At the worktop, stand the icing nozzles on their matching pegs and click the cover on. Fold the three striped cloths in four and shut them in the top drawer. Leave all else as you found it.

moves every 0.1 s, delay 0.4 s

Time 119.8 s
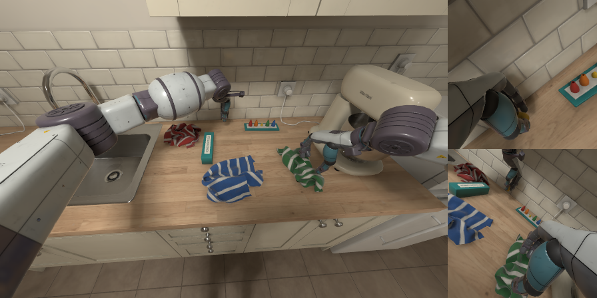C544 R583601342500600500476500597057t521519654i530597654m506596654e672534237 L506610430500600499491499400013t522460653i530426655m506428655e414553331 E495545

L553494494500498500500e543496508
L553495494500498500500e546496507
L550497495501498501500e544497505
L540497496501498500500e536498503
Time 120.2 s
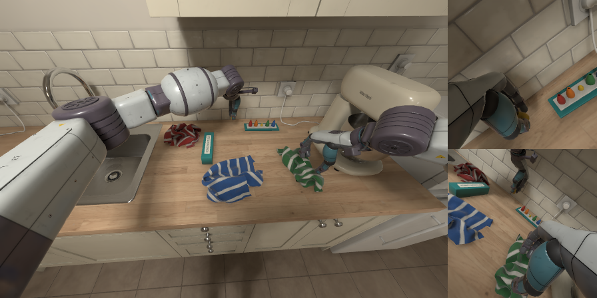C544 R583601342500600500476500597057t521519654i530597654m506596654e672534237 L521606428500600499494499400013t522460653i530426654m506428655e427550334 E495545

L530499496e527499501
L515499499t501492498i500504498m500504498
Lt501493499i500504499m500503499
L499501500
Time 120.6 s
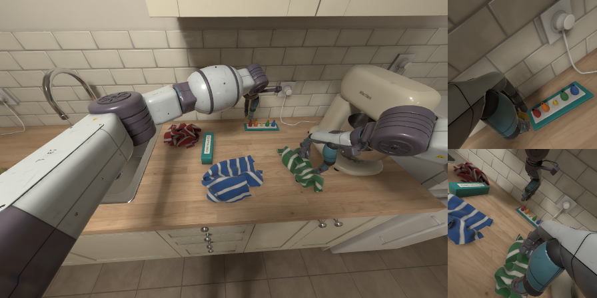C544 R582601342500600500476500597057t521519654i530597654m506596654e672534237 L542604425500600499497499400013t522460653i530426654m506428655e445549336 E495545

hold
L501500500t500494498
L506501504
L512503509
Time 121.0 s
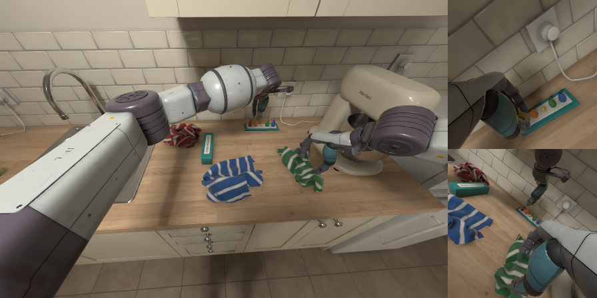C544 R583601342500600500476500597057t521519654i530597654m506596654e672534237 L548604425500600500498500400013t522460653i530426654m506428654e449549336 E495545

L517506513500499500500
L520509514
L517510512501499501500t500492498i499505498m501503498
L512511509t500491498i499506498m501504498
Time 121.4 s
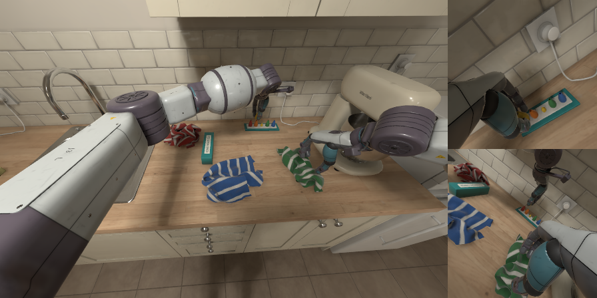C544 R583601342500600500476500597057t521519654i530597654m506596654e672534237 L550605426500600500498500400013t522460653i530426655m506428655e453549336 E495545

L507512506501499500500
L505513504t500492498i500505498m500503499
L503513503t500493498i500504498
L503513501501500500500t500494498i500504499
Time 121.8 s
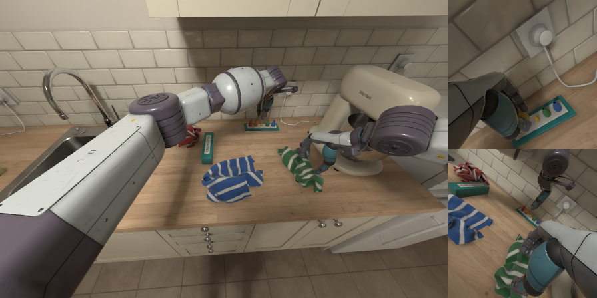C544 R582601342500600500476500597057t521519654i530597654m506596654e672534237 L557608431500600499499499400012t522460653i530426654m506429654e464551334 E495545

L502510501
L501507500
L500504500
hold
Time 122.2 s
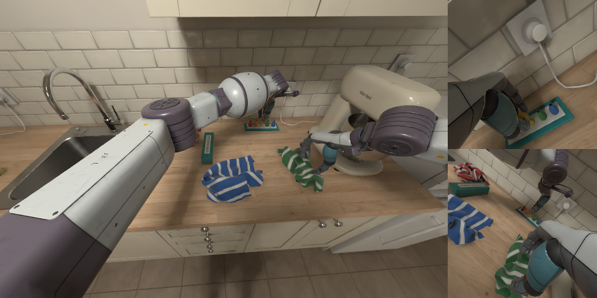C544 R583601342500600500476500597057t521519654i530597654m506596654e672534237 L559614433500600500500500400013t522460653i530426654m506428654e468554334 E495545

hold
hold
L500502500
L500504500
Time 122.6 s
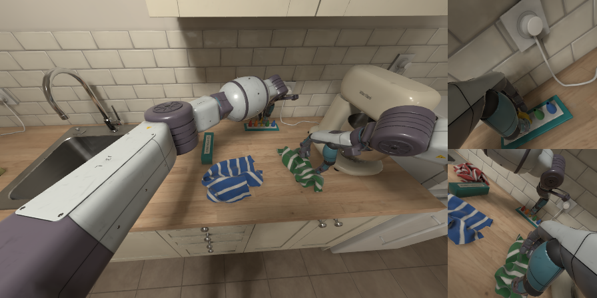C544 R583601342500600500476500597057t521519654i530597654m506596654e672534237 L559617433500600500500500400013t522460653i530426655m506429654e468555333 E495545

L500506500
L500507501e500500500
L500508501
L500507500
L500507500
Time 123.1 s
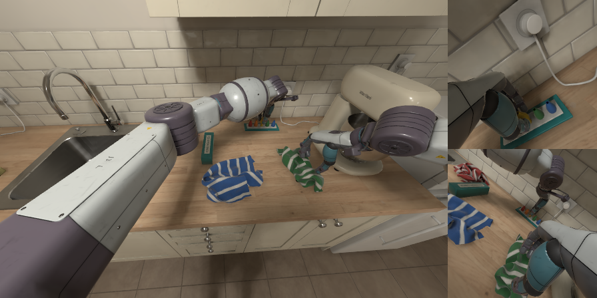C544 R583601342500600500476500597057t521519654i530597654m506596654e672534237 L559618433500600500500500400013t522461653i530426654m506429654e469556333 E495545

L499507500
L500505500
L500503501
hold
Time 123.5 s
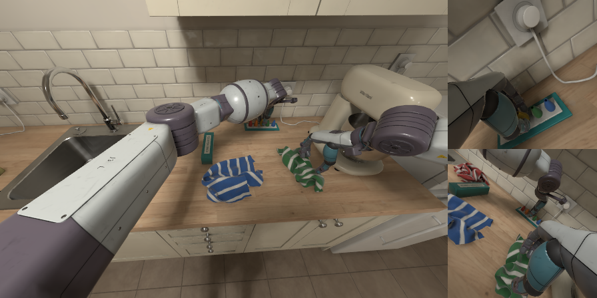C544 R583600342500600500476500597057t521519654i530597654m506596654e672534237 L559620433500600500500500400013t522461653i530426654m506429654e469556333 E495545

hold
hold
Lt500497499i500502499m500501499
Lt500501500i500501500m500501500
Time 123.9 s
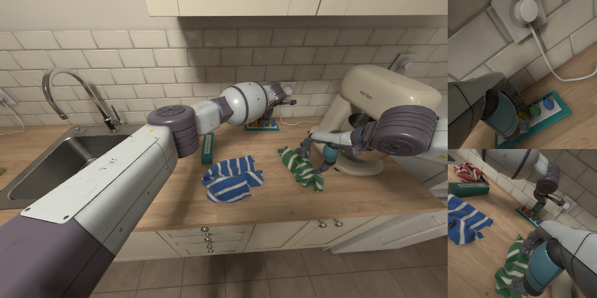C544 R583600342500600500476500597057t521519654i530597654m506596654e672534237 L559622433500600500500500400013t522461653i530426654m506429654e469557333 E495545

Li500499500m500499500
hold
Lt500501500i500498500m500498500
Li500498500m500498500
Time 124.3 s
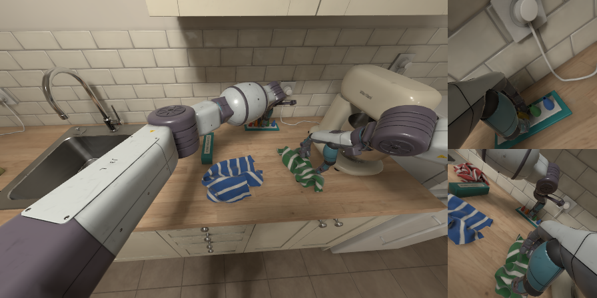C544 R583600342500600500476500597057t521519654i530597654m506596654e672534237 L559622433500600500500500400013t522461653i530426654m506429654e469557333 E495545

Lt500505500i500494500m500494500
Lt500508500i500491500m500488500
Lt500506500m500490500
Li500496500
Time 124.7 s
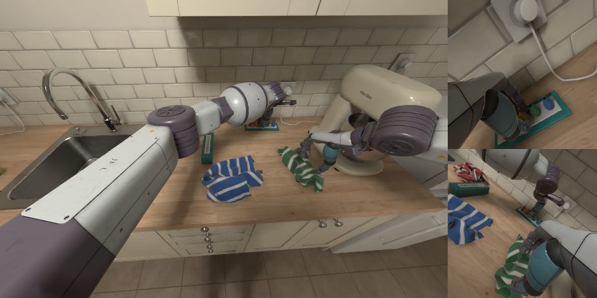C544 R583600342500600500476500597057t521519654i530597654m506596654e672534237 L559622433500600500500500400016t522463653i530425655m506427654e469557333 E495545

Lt500499500
hold
hold
hold
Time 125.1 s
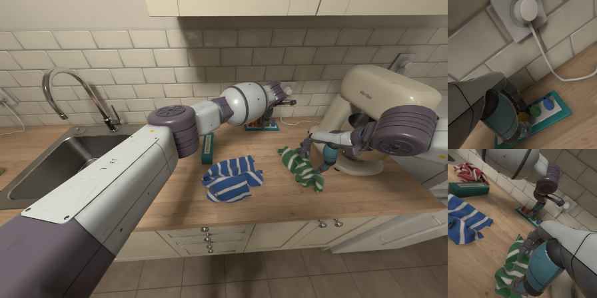C544 R583600342500600500476500597057t521519654i530597654m506596654e672534237 L559622433500600500500500400033t522469653i530416655m506416654e469557333 E495545

L500495500
L500488499
L500482500
L500479500
L500479500
L499479499
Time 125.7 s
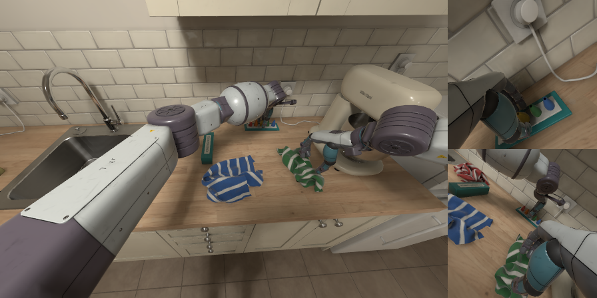C544 R583600342500600500476500597057t521519654i530597654m506596654e672534237 L559620433500600500500500400032t522468653i530416655m506416654e469556333 E495545

L495480495e489487504
L491481490
L485484483
L481486479
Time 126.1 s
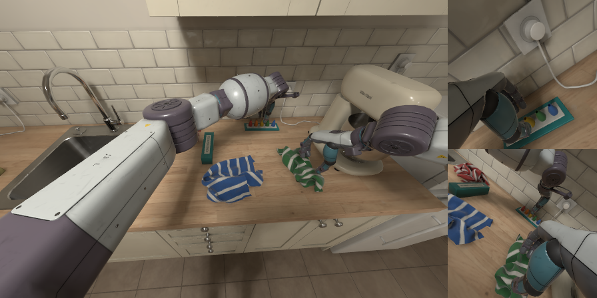C544 R583601342500600500476500597057t521519654i530597654m506596654e672534237 L559611433500600500500500400032t522468653i530416655m506416654e468552334 E495545

L482489481
L487493486
L494497492
L499499497
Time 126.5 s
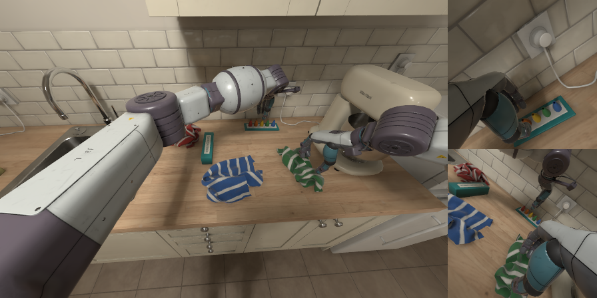C544 R583601342500600500476500597057t521519654i530597654m506596654e672534237 L554605428500600501500501400032t522468653i530416655m506416654e460549335 E495545

hold
hold
L492498496499504500500t499502500i500498500m500498500
L484496492499508500500t499506500i500494500m500495500e473498499
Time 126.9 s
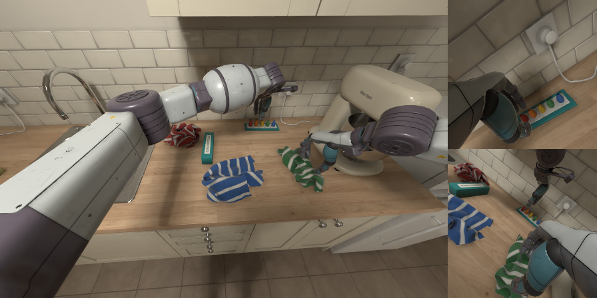C544 R583601342500600500476500597057t521519654i530597654m506596654e672534237 L550602423500600501500501400032t522468653i530416655m506416654e450549336 E495545

L474495488500512500500t499509500i500491500m500491500e459498498
L469494485500515500500t500511500i500489500m500489500e452499496
L467495484499517499500t500512500i500489500m500489500e449501493
L468495484499517499500t500512500i500489500m500489500
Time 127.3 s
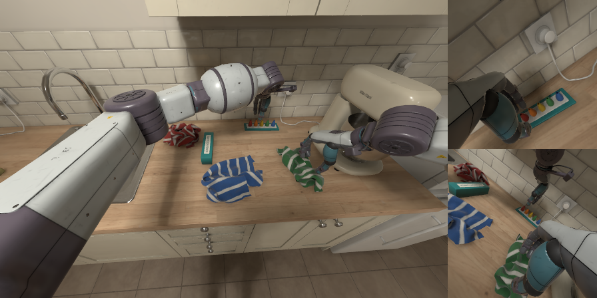C544 R582601342500600500476500597057t521519654i530597654m506596654e671534237 L548602422500600500496500400034t522469653i530415655m506415654e448549336 E495545

L469495485499517500500t500511500i500490500m500490500
L469497485499517500500
L470496485498516500500
L470497485498516500500e463500488
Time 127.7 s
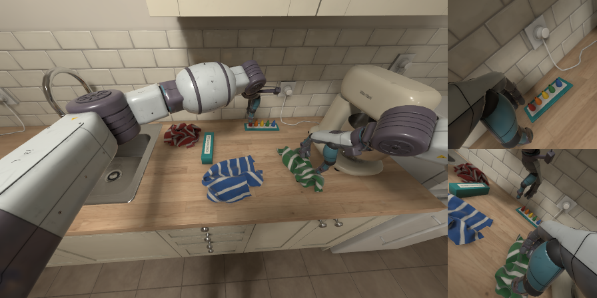C544 R583601342500600500476500597057t521519654i530597654m506596654e672534237 L534599415500600501472501404063t521483653i530400655m506400654e424548334 E495545

L472497485499517500500e465499487
L472499485499517500500e467501486
L473498485499517499500
L474501486499517499500
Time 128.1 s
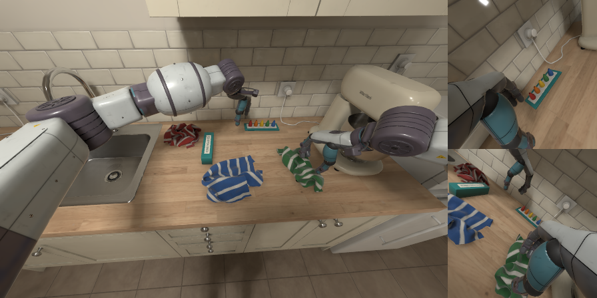C544 R583601342500600500476500597057t521519654i530597654m506596654e672534237 L521597409500600500450500414076t521490653i530394655m506394654e407549329 E495545

L475501486499516500500
L475501487499516500500
L475501486499517500500
L475502486498517500500
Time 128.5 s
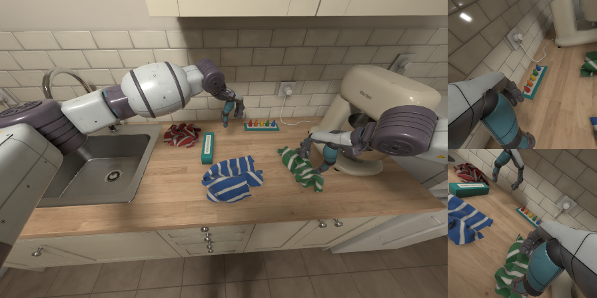C544 R583601342500600500476500597057t521519654i530597654m506596654e672534237 L510597403500600501430501429076t521490653i530394655m506394654e394550324 E495545

L476502487498517500500e484503489
L477503487499517500500e485503490
L478502488499517500500e487504490
L478504487499516500500
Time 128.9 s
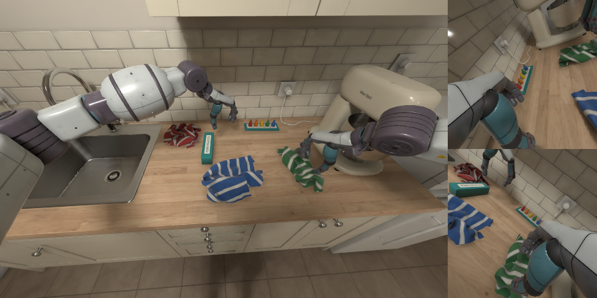C544 R583601342500600500476500597057t521519654i530597654m506596654e672534237 L499597397500600500415500448076t521490653i530394655m506394654e385553318 E495545

L479503488499516500500
L479506487499517500500
L481505489499516500500
L484504490499514501500
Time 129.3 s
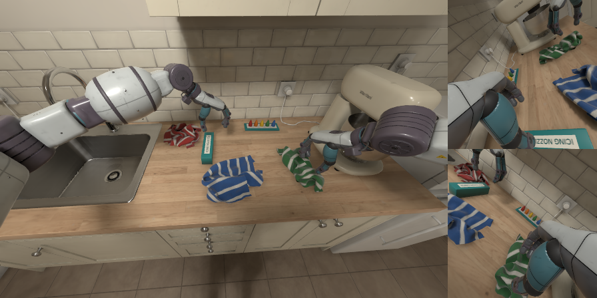C544 R583601342500600500476500597057t521519654i530597654m506596654e672534237 L490598392500600500405501470076t521490653i530394655m506394654e379554314 E495545

L488504493499510501500
L492503495499507501500
L496502497499504500500
hold
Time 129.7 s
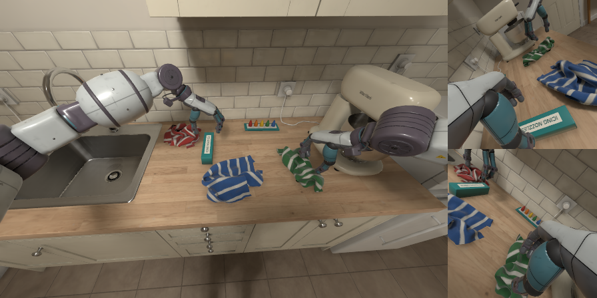C544 R583601342500600500476500597057t521519654i530597654m506596654e672534237 L482600387501600500400501492076t521490653i530394655m506394654e376557311 E495545

hold
hold
L502507500
L504515500500501501500e503503502
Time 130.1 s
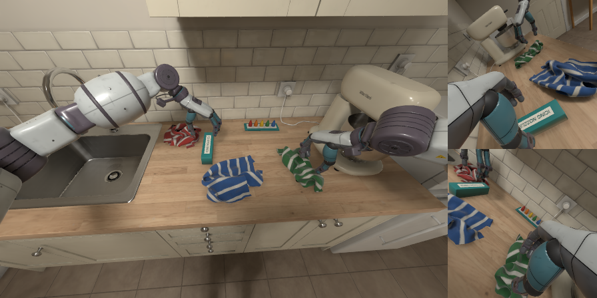C544 R583601342500600500476500597057t521519654i530597654m506596654e672534237 L480601386501600500400501499076t521490653i530394655m506394654e375558310 E495545

L506523499500502501500e504507502
L506525500e505510501
L505526500500502500500e504512500
L504524500e504511500
L502523499e502511499
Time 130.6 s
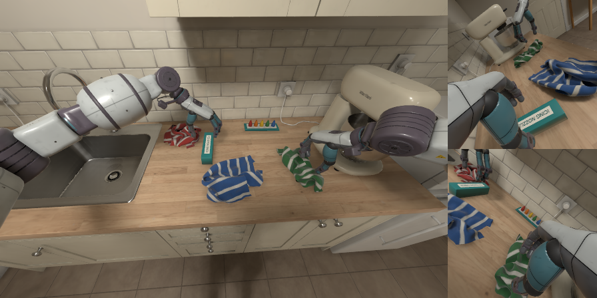C544 R583601342500600500476500597057t521519654i530597654m506596654e672534237 L480604386500600499400500499076t521490653i530394655m506394654e376559311 E495545

L501520500e501509498
L500519500
L500515500501500500500
L500510500
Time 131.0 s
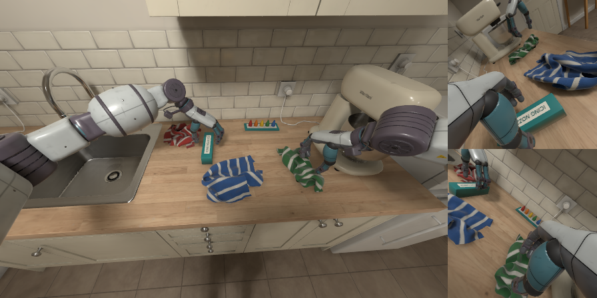C544 R583601342500600500476500597057t521519654i530597654m506596654e672534237 L483615385500600499400500502076t521490653i530394655m506394654e378564311 E495545

L500507500
hold
hold
L500500500
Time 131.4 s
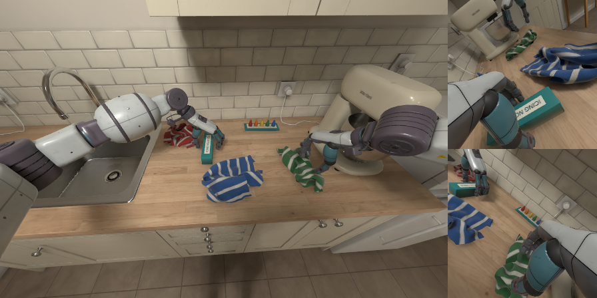C544 R583600342500600500476500597057t521519654i530597654m506596654e672534237 L483623385500600500400500502076t521490653i530394655m506394654e378567310 E495545

hold
Lt500496500i500502500m500502500
Lt500493500i500505500m500505500
Lt500493500
Lt500495500i500505500m500505500
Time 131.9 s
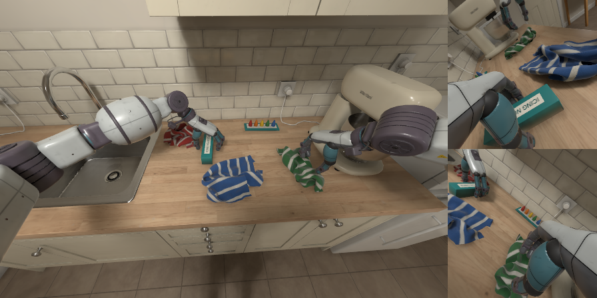C544 R583600342500600500476500597057t521519654i530597654m506596654e672534237 L483624385500600500400500502076t521490653i530394655m506394654e379568310 E495545

Lt500496500i500505500m500505500
Lt500497500i500505500m500505500
Lt500497500i500505500m500505500
Lt500497500i500505500m500505500
Lt500496500i500505500m500505500
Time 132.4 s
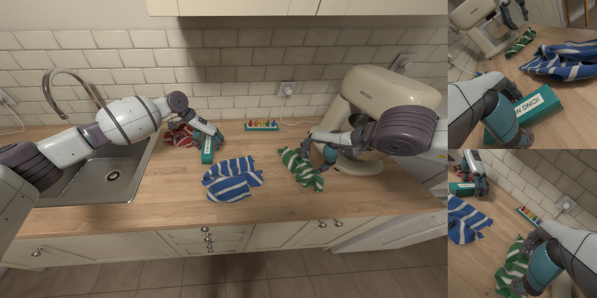C544 R583600342500600500476500597057t521519654i530597654m506596654e672534237 L483624385500600500400500502063t521483653i530400655m506399654e379568310 E495545

Li500505500m500505500
Lt500496500i500505500m500505500
Lt500496500i500505500m500505500
Lt500501500i500505500m500505500
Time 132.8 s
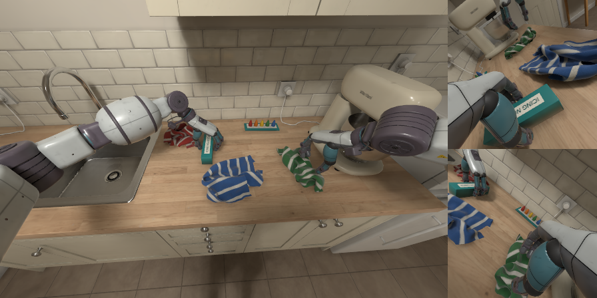C544 R583600342500600500476500597057t521519654i530597654m506596654e672534237 L483624385500600500400500502054t521480653i530406655m506406654e379568310 E495545

Lt500495499i500503499m500501499
Lt501483497i500509498m500504498
Lt502471494i500515496m500506497
Lt503470493i500517495m500509497
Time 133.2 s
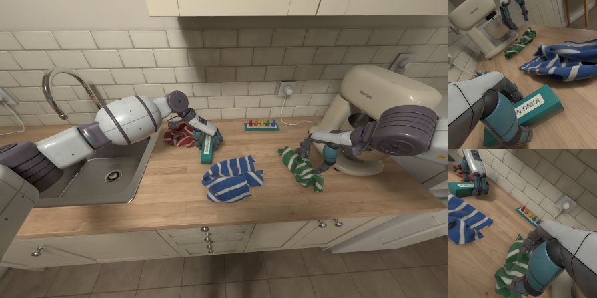C544 R583600342500600500476500597057t521519654i530597654m506596654e672534237 L483624385500600500400500502047t521477653i530410655m506410655e379568310 E495545

Lt503470493i500519495m500510497
Lm501511497
hold
hold
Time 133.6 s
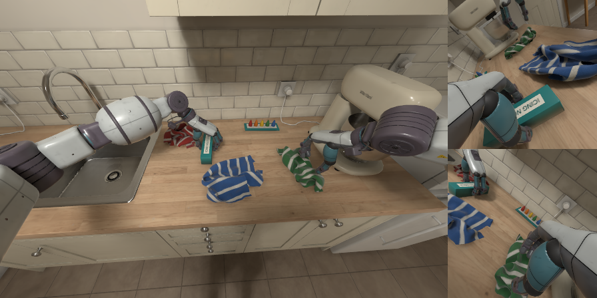C544 R583600342500600500476500597057t521519654i530597654m506596654e672534237 L483624385500600500400500502044t521475653i530412654m506411654e379568310 E495545

L500493500
L500485500
L500476500
L501472500e499485503
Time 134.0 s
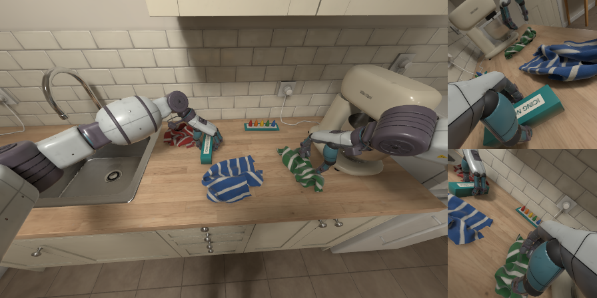C544 R583600342500600500476500597057t521519654i530597654m506596654e672534237 L483624385500600500400500502043t521475653i530412654m506411654e379568310 E495545

L501472501e499484504
L501475502
L501482501499498500500
L502484503500496500500
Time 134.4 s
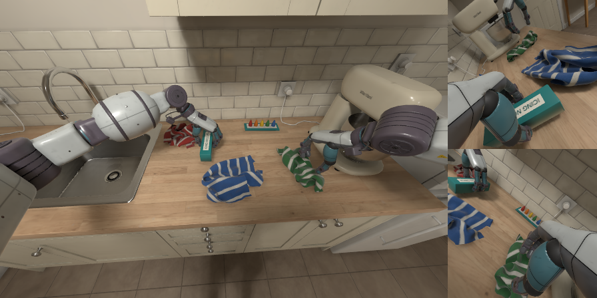C544 R583601342500600500476500597057t521519654i530597654m506596654e672534237 L483615385500600500400500502043t521475653i530412654m506411654e378564311 E495545

L506489504500491500500
L511491506500486500500
L517492508500483500500
L523493510501483499500e506491506
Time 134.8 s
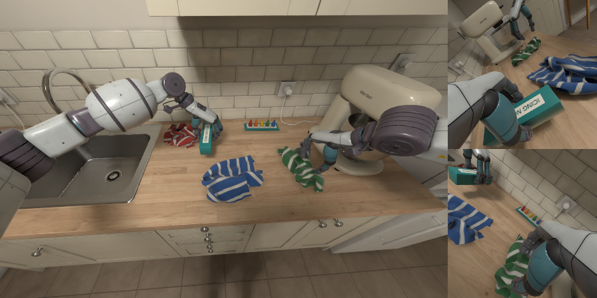C544 R583600342500600500476500597057t521519654i530597654m506596654e672534237 L483606386499600500400499499043t521475653i530412654m506411654e378560312 E495545

L528494512501483499500
L531494514501483500500
L535495515500483500500
L536495516501483499500
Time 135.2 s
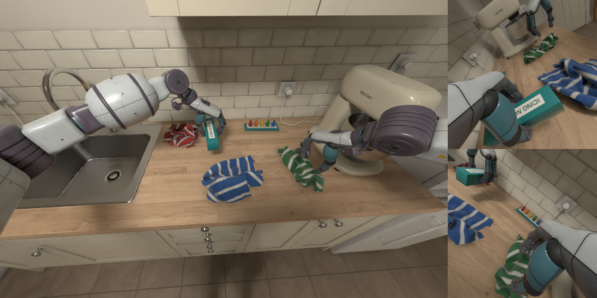C544 R583600342500600500476500597057t521519654i530597654m506596654e672534237 L490603389499600499403499476043t521475653i530412654m506411654e380557314 E495545

L537496516501482499500e526491517
L537496517501482500500e529490517
L537496517501483500500e531491517
L535498516502483500500
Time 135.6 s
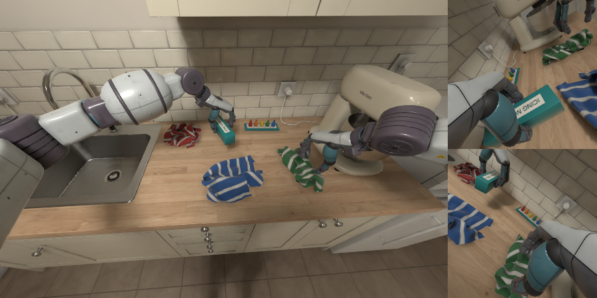C544 R583601342500600500476500597057t521519654i530597654m506596654e672534237 L504601395500600499412499453043t521475653i530412654m506411654e388554320 E495545

L532500516502483500500
L529499515501483500500
L527500514501483500500
L525500514501483500500
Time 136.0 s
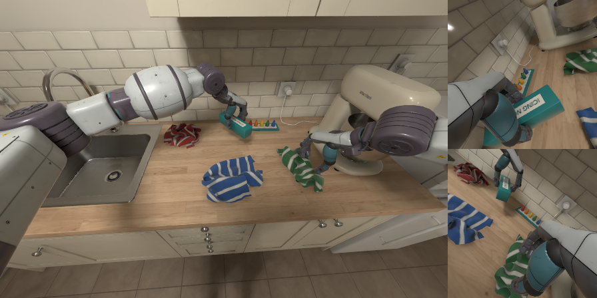C544 R583601342500600500476500597057t521519654i530597654m506596654e672534237 L519600402500600499427499432043t521475653i530412654m506411654e401550327 E495545

L525500514501483500500e532494510
L525500514501483500500
L525501514502483501500t504470493m500510498
L524503514501482501500
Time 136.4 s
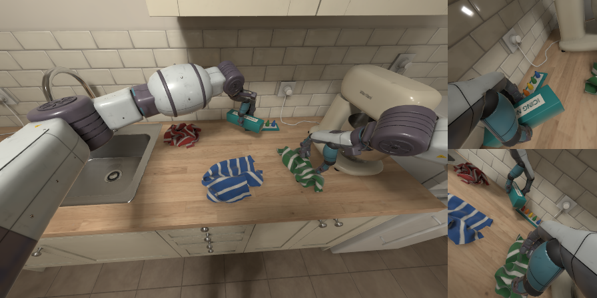C544 R583601342500600500476500597057t521519654i530597654m506596654e672534237 L530600407500600499443499418043t521475653i530412654m506411654e412550331 E495545

L523502514501482500500
L522502514501483500500
L520504513501484501500e538496504
L518503512501486501500e536495503
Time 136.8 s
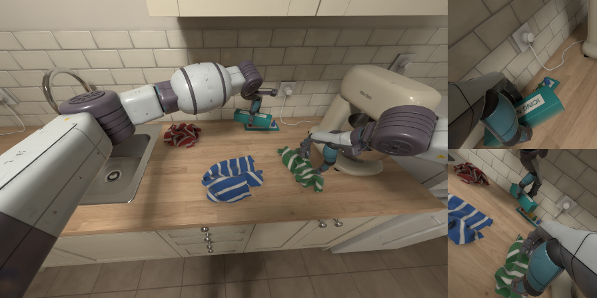C544 R583601342500600500476500597057t521519654i530597654m506596654e672534237 L541600414500600499468499405043t522475653i530412654m506411655e430548335 E495545

L514502510501489501500
L510501506501492500500
L505501503
hold
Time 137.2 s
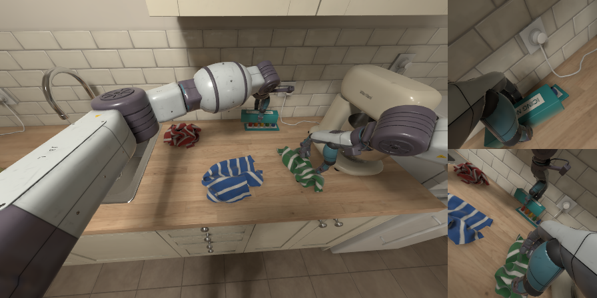C544 R583600342500600500476500597057t521519654i530597654m506596654e672534237 L550601419500600499491499400043t522475653i530412654m506412655e445547336 E495545

hold
hold
L505502508500500501500
L509504516
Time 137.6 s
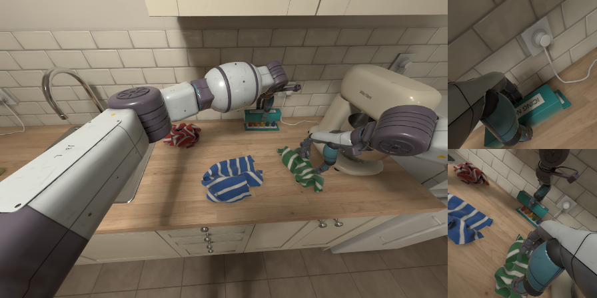C544 R582600342500600500476500597057t521519654i530597654m506596654e672534237 L552601421500600500498500400043t522475653i530412654m506412655e451547336 E495545

L512506521499500502500
L512508524
L511510520499500501500
L507512514500500501500
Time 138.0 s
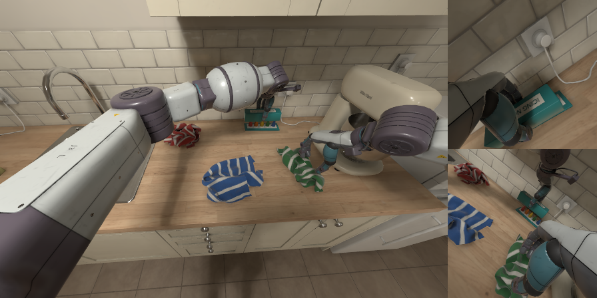C544 R583600342500600500476500597057t521519654i530597654m506596654e672534237 L554602424500600500498500400043t522475653i530412654m506412655e455547336 E495545

L504513507
L501514502501500501500
L500515500e502504499
L500515500
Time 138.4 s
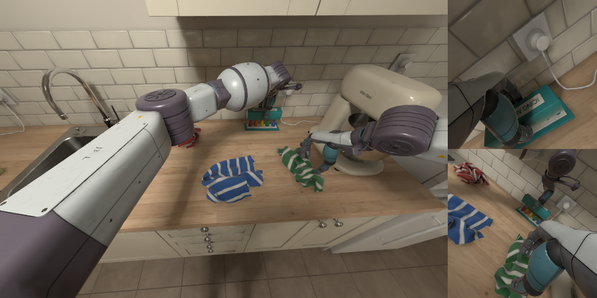C544 R582601342500600500476500597057t521519654i530597654m506596654e672534237 L558606432497600497498497400043t522475653i530412654m506412655e468548334 E495545

L500515500
L500514500
L500512500
L500511500
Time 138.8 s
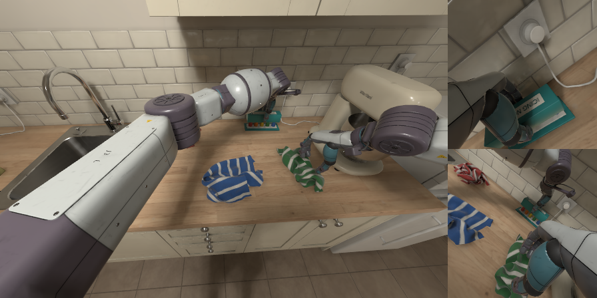C544 R583600342500600500476500597057t521519654i530597654m506596654e672534237 L559613433496600498498498400043t522475653i530412654m506412655e470550333 E495545

L500508500
L500505500
L500503500
hold
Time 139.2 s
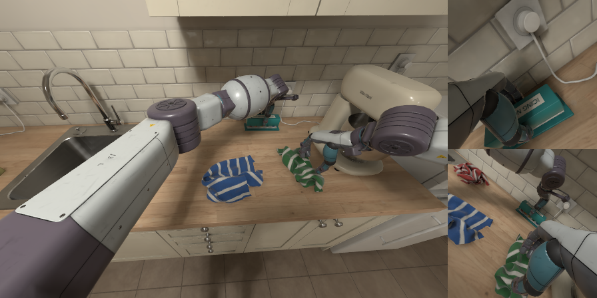C544 R583601342500600500476500597057t521519654i530597654m506596654e672534237 L559618433497600498498498400043t522475653i530412654m506412655e471554333 E495545

hold
hold
hold
L500501501
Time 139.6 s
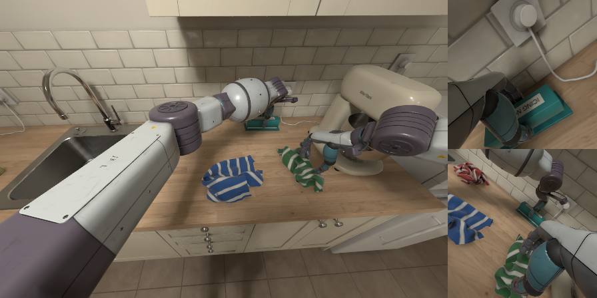C544 R583601342500600500476500597057t521519654i530597654m506596654e672534237 L559620433497600498498498400043t522475653i530412654m506412655e471555333 E495545

L500502501500501499500
L500503501
L499503500
L500502500
L500503500
L501503500
L501503500
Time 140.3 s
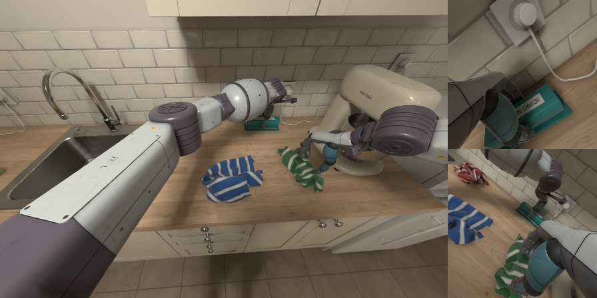C544 R583601342500600500476500597057t521519654i530597654m506596654e672534237 L559621433497600498497498400043t522475653i530412654m506412655e471555333 E495545

L500502500
L499503500t502470493m500510497
L500503500
L500504500
